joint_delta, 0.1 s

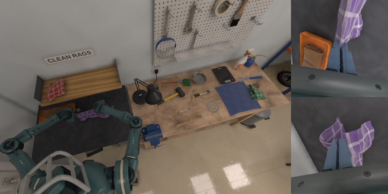R joints 83 18 -82 80 -116 81 -34, 588 -42 143, 38 5 -92, -92 -10 -38, 2. L joints 109 40 -119 96 82 -63 -25, 562 215 142, 37 5 -93, -92 -10 -37, 2. Torso joints 474. Base. Camera 59 -371 1218, 47 -3 -88, -14 -99 -4

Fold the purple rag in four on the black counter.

R488517488543459480537499 L505507477536445528550498 B500500500
